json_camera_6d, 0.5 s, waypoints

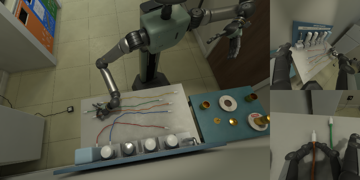R -318 215 1149, -70 50 51, -35 -86 36, 2, tips 0 -14 145, 23 97 134, 0 6 147, -23 103 129. L 466 -223 729, -54 84 7, -84 -54 -5, 126, tips 0 76 145, 23 -74 147, 0 -74 147, -23 -74 147. Base. Camera 1138, -5 -40 -92
{"right": {"position": [-0.318, 0.215, 1.149], "rotation": [-0.622, -0.079, -0.779, -0.346, -0.865, 0.365], "gripper": 0.002, "thumb": [0.000, -0.014, 0.145], "index": [0.023, 0.097, 0.134], "middle": [0.000, 0.006, 0.147], "ring": [-0.023, 0.103, 0.129]}, "left": {"position": [0.466, -0.223, 0.729], "rotation": [0.005, 0.084, -0.996, -0.843, -0.535, -0.049], "gripper": 0.126, "thumb": [0.000, 0.076, 0.145], "index": [0.023, -0.074, 0.147], "middle": [0.000, -0.074, 0.147], "ring": [-0.023, -0.074, 0.147]}, "base": [0.000, 0.000, 0.000]}

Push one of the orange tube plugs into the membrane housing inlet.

{"right": {"position": [-0.317, 0.216, 1.160], "rotation": [-0.630, -0.087, -0.772, -0.334, -0.867, 0.370], "gripper": 0.017, "thumb": [0.000, -0.018, 0.145], "index": [0.023, 0.103, 0.129], "middle": [0.000, 0.016, 0.146], "ring": [-0.023, 0.104, 0.128]}, "left": {"position": [0.464, -0.223, 0.728], "rotation": [0.003, 0.085, -0.996, -0.843, -0.535, -0.048], "gripper": 0.126, "thumb": [0.000, 0.076, 0.145], "index": [0.023, -0.074, 0.147], "middle": [0.000, -0.074, 0.147], "ring": [-0.023, -0.074, 0.147]}, "base": [0.000, 0.000, 0.000]}
